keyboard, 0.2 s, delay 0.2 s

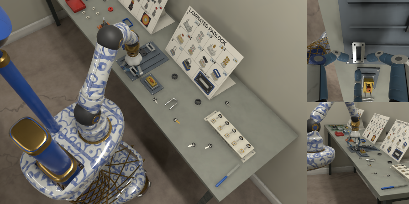R -110 1250 901, -1 100 -2, 99 1 11, 46, tips 0 -31 133, 27 15 133, -26 16 133. Base. Camera 1285, 0 87 49, 100 0 0

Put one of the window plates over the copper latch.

> d1 f5 s1
